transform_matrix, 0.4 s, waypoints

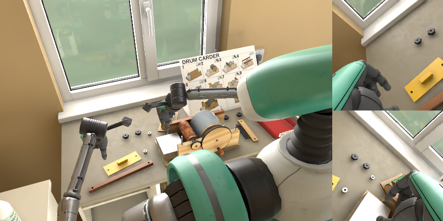R 526 124 1019, 0 0 -100, 100 9 0, 16, tips 15 25 125, 15 69 125, 7 43 74, -10 40 66, -21 39 59. L 485 373 1002, 0 2 -100, -99 -12 0, 17, tips 15 -24 124, 16 -69 126, 7 -44 74, -10 -40 66, -21 -39 59. Base. Camera -216 330 1655, 77 -23 -59, -32 -95 -5
right matrix: -0.086 0.996 0.003 0.526 0.996 0.086 -0.002 0.124 -0.002 0.003 -1.000 1.019; gripper: 0.016; thumb: 0.015 0.025 0.125; index: 0.015 0.069 0.125; middle: 0.007 0.043 0.074; ring: -0.010 0.040 0.066; little: -0.021 0.039 0.059
left matrix: 0.117 -0.993 0.000 0.485 -0.993 -0.117 0.016 0.373 -0.016 -0.002 -1.000 1.002; gripper: 0.017; thumb: 0.015 -0.024 0.124; index: 0.016 -0.069 0.126; middle: 0.007 -0.044 0.074; ring: -0.010 -0.040 0.066; little: -0.021 -0.039 0.059
base: 0.000 0.000 0.000

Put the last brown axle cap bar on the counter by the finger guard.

right matrix: -0.035 0.999 0.001 0.568 0.999 0.035 -0.005 -0.036 -0.005 0.000 -1.000 1.039; ring: -0.010 0.040 0.065; little: -0.022 0.039 0.059
left matrix: 0.067 -0.998 0.001 0.544 -0.998 -0.067 0.012 0.229 -0.012 -0.002 -1.000 1.019; index: 0.015 -0.069 0.126; middle: 0.006 -0.044 0.074; ring: -0.010 -0.040 0.065
